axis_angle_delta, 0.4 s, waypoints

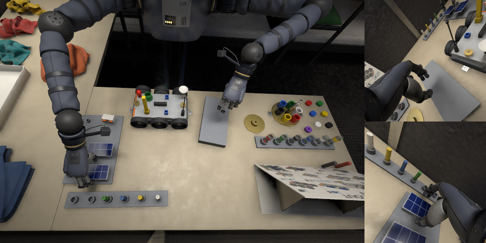R 748 -300 68, 1 0 -100, 100 0 1, 68, tips 15 5 125, 24 88 126, 6 89 125, -10 40 66, -22 39 60. L 479 210 133, 0 -1 -100, -91 42 0, 32, tips 15 -23 124, 24 -70 125, 6 -70 125, -10 -40 66, -21 -39 60. Base. Camera 883 -7 744, -46 6 -89, 1 100 6

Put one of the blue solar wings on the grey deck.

right position: 0.0 -0.1 -2.1; gripper: 5.9; thumb: 0.0 0.4 0.0; index: 0.0 -0.6 0.0; middle: 0.0 -0.5 0.0; ring: 0.0 0.0 0.0; little: 0.1 0.0 -0.1
left position: 0.0 0.0 0.0; gripper: 3.2; thumb: 0.0 0.0 0.0; index: 0.0 0.0 0.0; middle: 0.0 0.0 0.0; ring: 0.0 0.0 0.0; little: 0.0 0.0 0.0
